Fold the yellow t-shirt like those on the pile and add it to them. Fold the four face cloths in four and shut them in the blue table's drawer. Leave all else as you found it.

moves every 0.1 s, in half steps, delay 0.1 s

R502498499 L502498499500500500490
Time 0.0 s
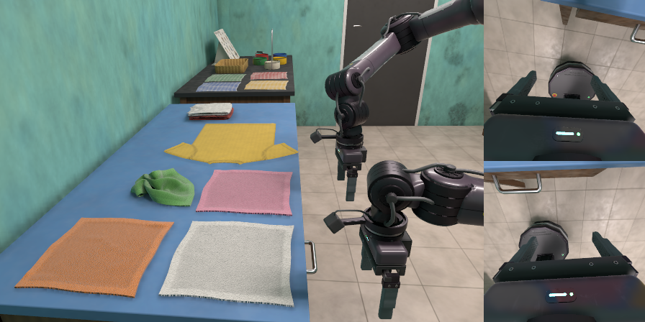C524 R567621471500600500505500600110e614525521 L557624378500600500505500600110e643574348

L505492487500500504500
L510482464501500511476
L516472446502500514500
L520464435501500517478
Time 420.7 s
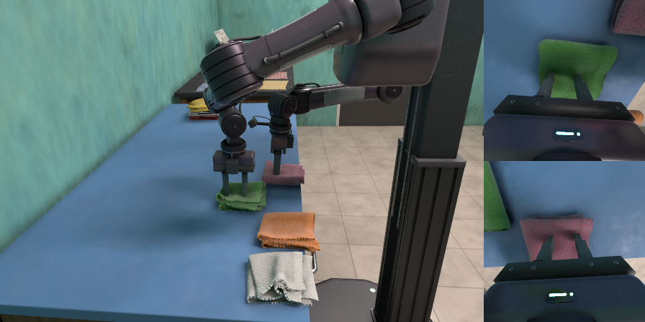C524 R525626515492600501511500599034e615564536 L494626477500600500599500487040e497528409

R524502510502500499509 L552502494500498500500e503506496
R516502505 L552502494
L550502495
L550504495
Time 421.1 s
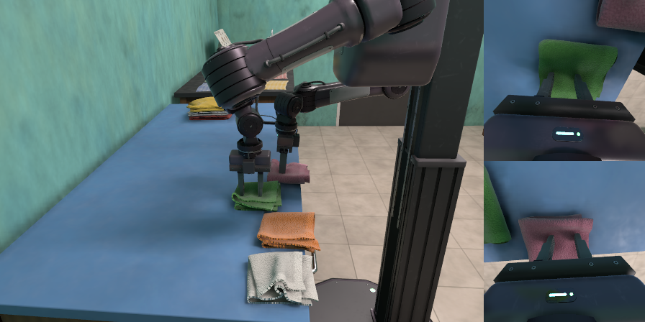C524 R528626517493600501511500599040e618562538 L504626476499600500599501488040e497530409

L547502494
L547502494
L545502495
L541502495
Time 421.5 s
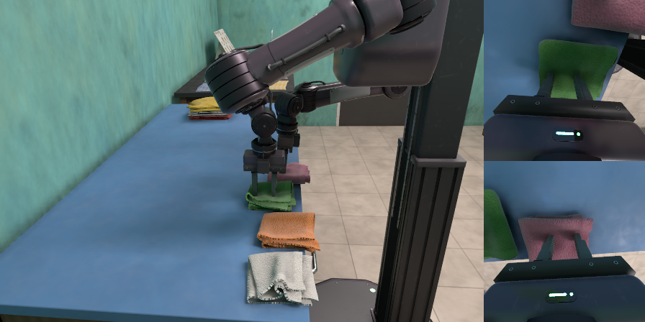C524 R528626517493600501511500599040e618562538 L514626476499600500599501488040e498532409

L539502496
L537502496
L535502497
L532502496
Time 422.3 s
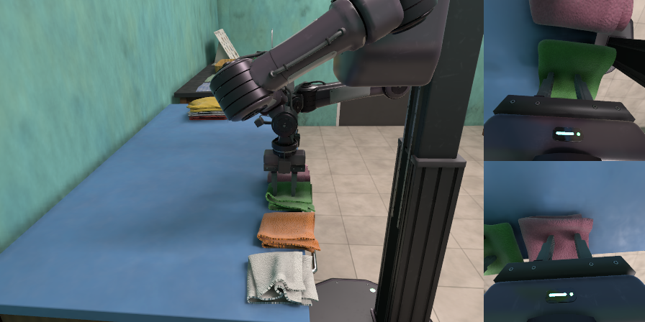C524 R528626517493600501511500599040e618562538 L525626475499600500599501488040e500535410

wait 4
Re509496495
Re512494498
Re513492499
Re514492501
Re514490504
Re512492505
Le497494502
R504500503500500500500e500500504
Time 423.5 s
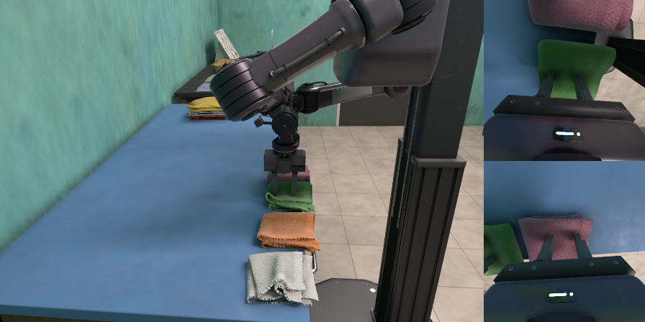C524 R528626517493600501512500599040e619561538 L525626475500600500599500488040e499534410

R503502501e491506505
Re489508501
Re487510501
Re482514496
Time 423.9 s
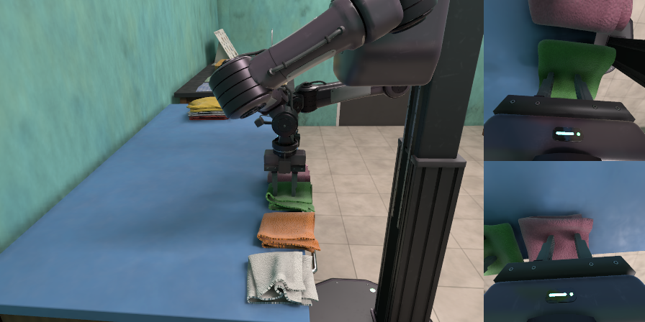C524 R528626517492600501511500599040e618562538 L525626475500600500599500488040e499534410

R504502500e483516498 L503502498
R512502500e497504499 L505502497
R518502499e508496498 L510502497
R521502497e512492500 L512504498
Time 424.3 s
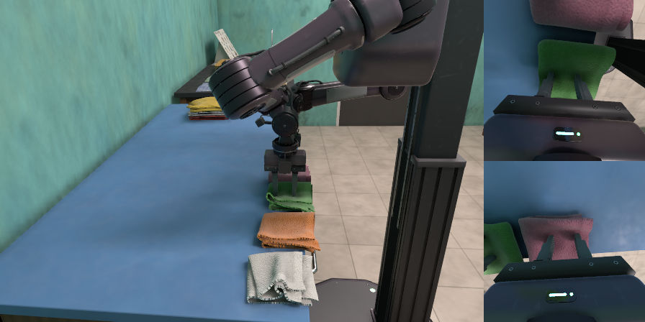C524 R530626517493600501511500599040e617562538 L526626475500600500599500488040e499534410

R520500498e511492503 L512500498
R513490499e502498512 L507490496e490484508
R504480500e520488482 L503478496e483464510
R499470503500498500500e537478477 L499468494501500502500e479454512
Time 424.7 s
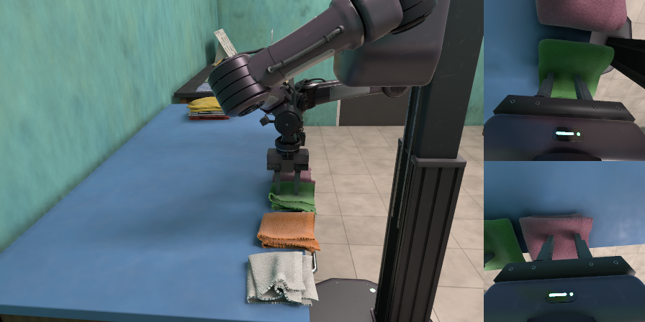C524 R532624517492600501511500599040e620560538 L527624475500600500599500488040e498531412

R502462503499494503500e531478499 L499460489500500504500e479450512
R498456508499486507500e459506582 L497456483501500511500e480446513
R492456514500480509500e456512573 L495456480500500516500e483444514
R498452524500474509500e476506539 L492460473501500518500e484444516
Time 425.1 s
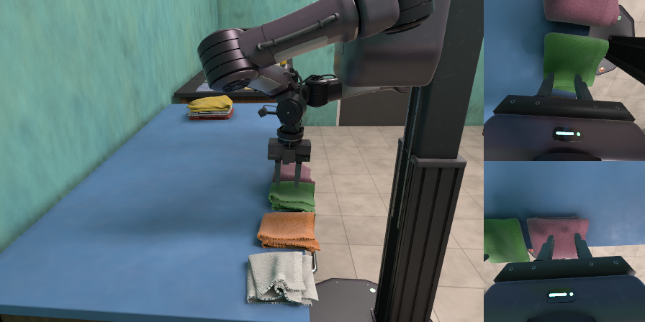C524 R529617518489599500505501600040e622559541 L526615472492600501599508488040e493519415

R501450531499470510500e502500492 L490464466502500520500e486442517
R492458532500472512500e515500446 L492468461502500520500e489446518
R485468531501478511500e513502424 L492474457500500521500e494452517
R483478530500480509500e502506414 L490480457501500518500e496466514
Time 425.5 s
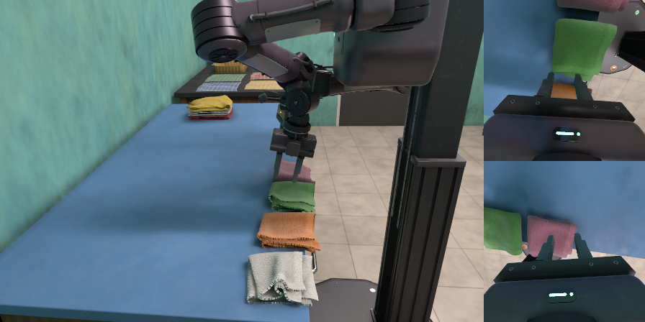C524 R528608525482598496485502599040e624558531 L524608464477597502597523489040e491508418

R483484530500482509500e492508413 L490484462500500516500e497468515
R486488528501484506500e485506424 L492488465501500513500e499468523
R490492524500488504500e481504442 L494492473501500511500e501478518
R496496514500494504500 L498496485e499494507
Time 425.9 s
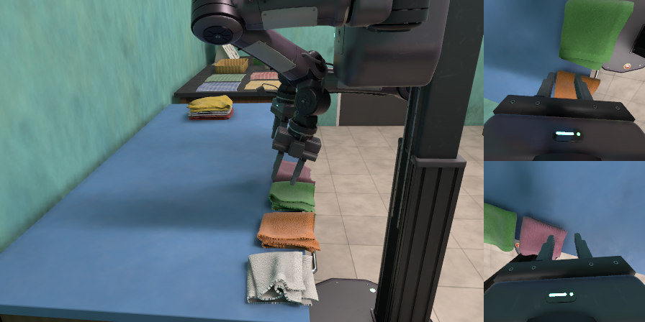C524 R524605531478597493473501596040e621560514 L522605456467594503594533489040e491501422

R501498502501498502500e497500495 Le501502502
Re500488496 L503498501498500501500
hold
hold
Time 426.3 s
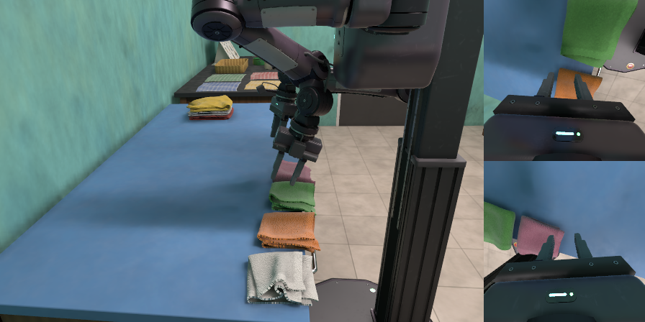C524 R524605531477597493472500596040e621559513 L522605456466594502593534489040e491501423

hold
hold
hold
Le497520479
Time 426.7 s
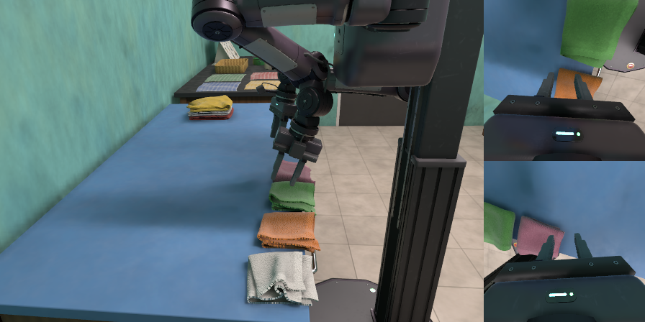C524 R524605531477597493472500596040e621560513 L522605456466594502593534489040e491501423

Le497538463
Le499546457
Le504546461
hold
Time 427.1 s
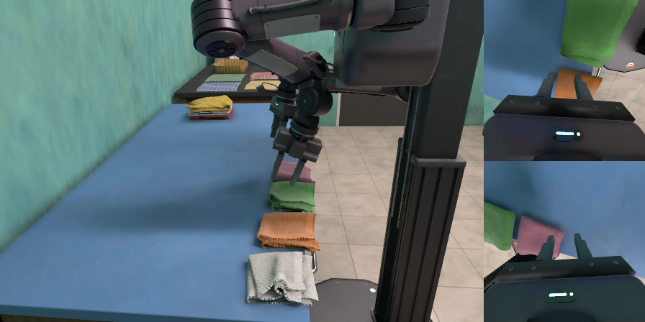C524 R524605531477597493472500596040e621559512 L522605456467594502594533489040e491510415

hold
hold
B499500500
B492501500
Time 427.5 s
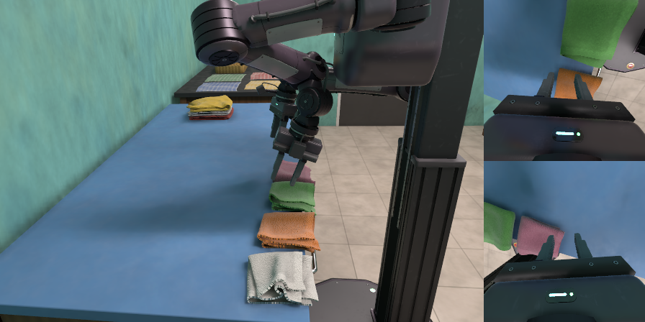C524 R524605531477597493472500596040e621559512 L522605456466594502594534489040e492511415

B481504500
B469506500
R510496497 B458508501
B449509501
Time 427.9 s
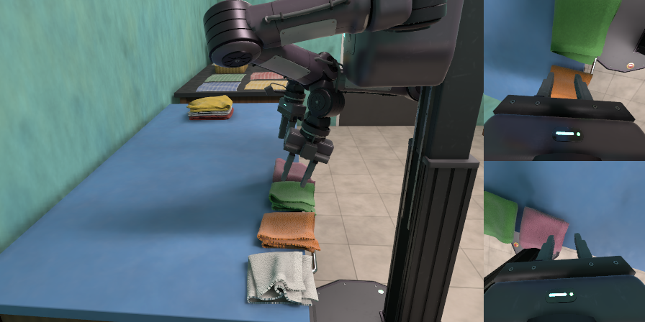C524 R536605527477597493472501596040e634559508 L534605452467594502594533489040e504511412

B443510500
B439511500
B438512501
L499500498 B438511501
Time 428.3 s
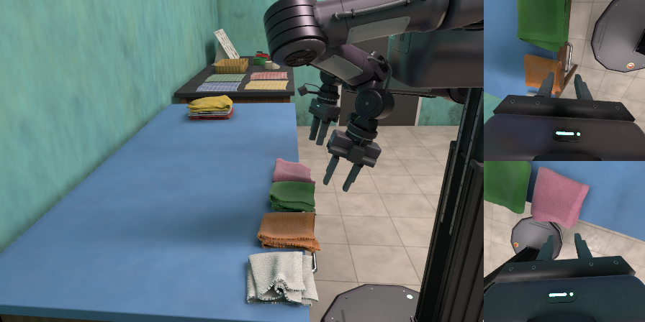C524 R562605519477597493472501596040e659559501 L560605444466594502593534489040e529511403

B441511501
B446510500
B454508500
B463506500
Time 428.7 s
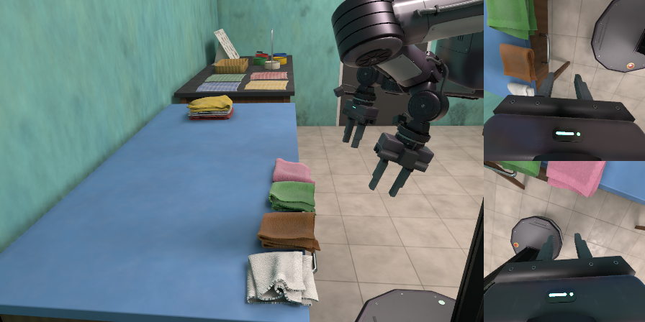C524 R586605512477597493472500596040e682560494 L584605437466594502593534489040e553511396

B474505501
B486503500
hold
hold
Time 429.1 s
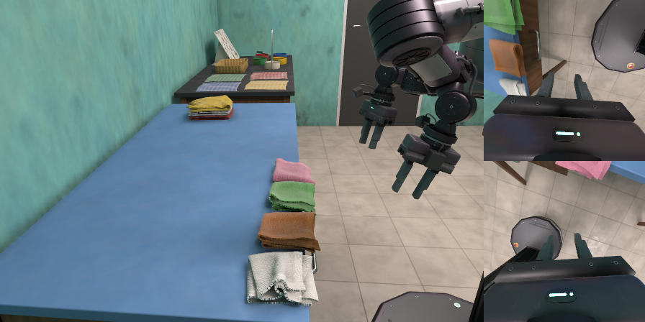C524 R593605510477597493472500596040e689560492 L591605434466594502593534489040e560511393

hold
hold
hold
hold
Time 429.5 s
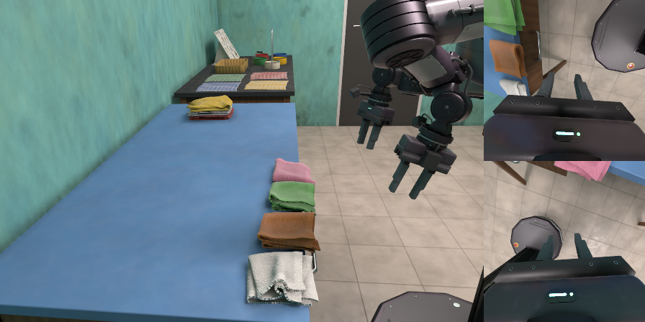C524 R592605510477597493472500596040e689559492 L590605435466594502594534489040e560511394

hold
hold
hold
hold
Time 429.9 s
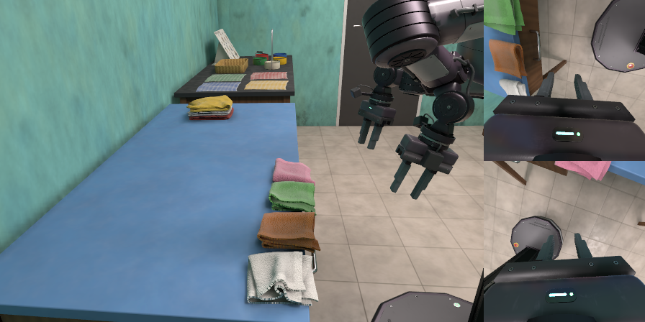C524 R592605510477597493472500596040e689560492 L590605435466594502594534489040e560511394

R498502501504496503500 L500510491501500502500e500492500
R494504501507490505500 L496522484500500504500e497488506
R489506501511488508500 L491530480500500504500e501496497
R488506502511486508503 L490534478501500506500e499508482
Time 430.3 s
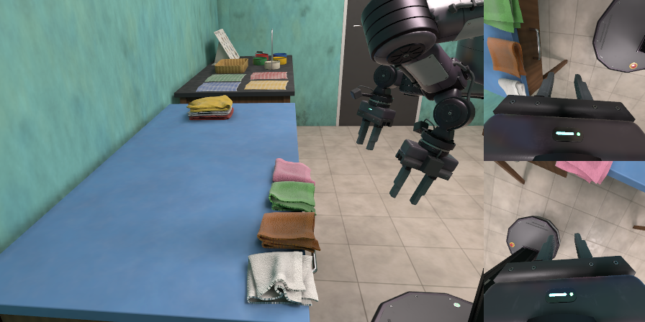C524 R590606511474597496466495594040e690559493 L589610432464593502593536489040e560510394

R486508503512484509500e500496484 L489538476503500505500e502514471
R486508503513484511500 L490540474503500505500e505520456
R486508503515482510500e507494492 L487542473501502506500e508526445
R484508504515480510500e509494500 L487544473501502506500e509520447
